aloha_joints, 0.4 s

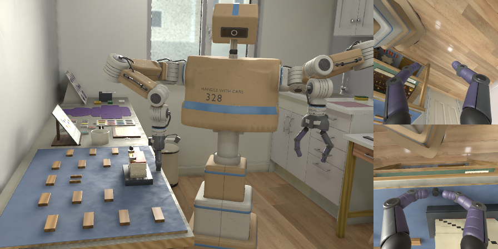R joints 102 36 -124 131 -63 -11 160, 275 -256 14, 0 0 -100, 94 34 0, 25, tips 0 -21 130, 0 20 131. L joints 126 46 -121 120 -74 18 40, 344 317 150, 0 0 -100, 51 86 0, 68, tips 0 43 146, 0 -42 147. Torso joints 489. Base. Camera 1592 117 518, -96 -19 -22, -20 98 3
[2.207, 0.807, -2.112, 2.102, -1.295, 0.308, 0.696, 0.54, 0.000, 0.043, 0.146, 0.000, -0.042, 0.147, 1.780, 0.624, -2.163, 2.282, -1.103, -0.187, 2.788, 0.20, 0.000, -0.021, 0.130, 0.000, 0.020, 0.131, 0.489, 0.000, 0.000, 0.000]

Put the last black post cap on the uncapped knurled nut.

[2.207, 0.807, -2.112, 2.102, -1.295, 0.308, 0.696, 0.54, 0.000, 0.042, 0.146, 0.000, -0.043, 0.147, 1.767, 0.624, -2.167, 2.275, -1.097, -0.202, 2.780, 0.08, 0.000, -0.014, 0.130, 0.000, 0.012, 0.131, 0.490, 0.000, 0.000, 0.000]
